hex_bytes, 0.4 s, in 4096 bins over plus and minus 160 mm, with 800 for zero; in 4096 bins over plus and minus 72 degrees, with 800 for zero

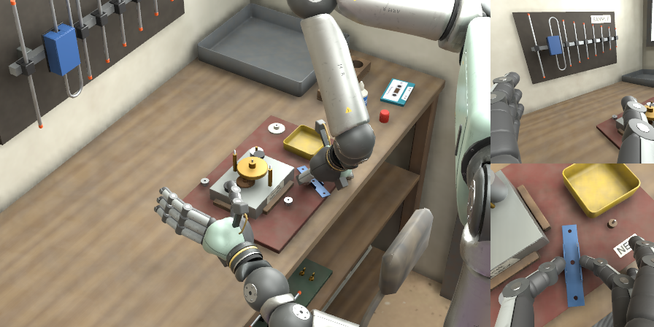R 140 1220 1362, -26 82 52, 90 1 44, 16, tips 0 -18 144, 23 78 145, 0 16 146, -23 82 144. L -97 1024 1097, -51 -15 85, 81 24 53, 126, tips 0 76 145, 23 -74 147, 0 -74 147, -23 -74 147. Base. Camera 1249, -1 65 76, 100 1 0

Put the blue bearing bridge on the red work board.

80A7FD7F6800800800DCB80077282A8008008008008D784D800800800800800800800800800000800800800800800800800800800800800800800800800
